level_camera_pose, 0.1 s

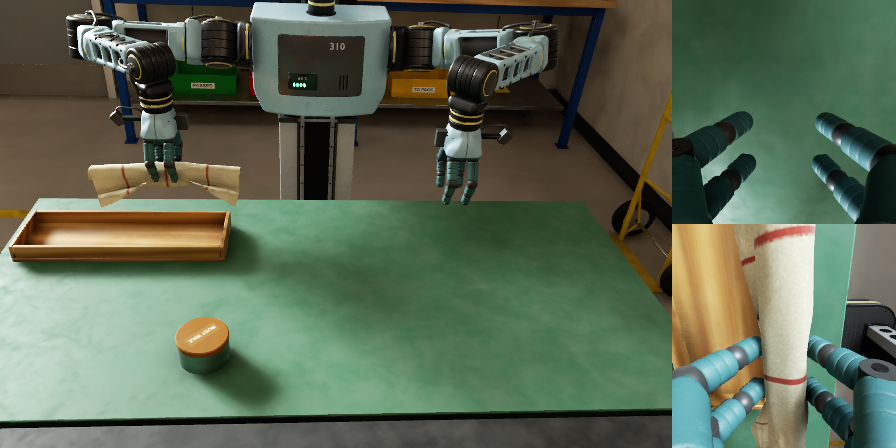R -321 586 1052, 1 100 0, -4 0 100, 25, tips 18 -21 131, 19 20 132, -19 20 131, -19 -21 132. L 248 563 977, 0 100 0, 4 0 -100, 44, tips 18 30 131, 19 -30 131, -19 -30 131, -19 31 131. Base. Camera 706, 2 56 83, 100 -4 0
R420646513501600500496500600025t500500500i500500500m500500500r500500500 L562641494500600500504500400044t500500500i500500500m500500500r500500500 B500500500

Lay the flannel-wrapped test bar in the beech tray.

R405648518500600500495500600010t500519493i500471486m500472487r500530486 Lt500501500
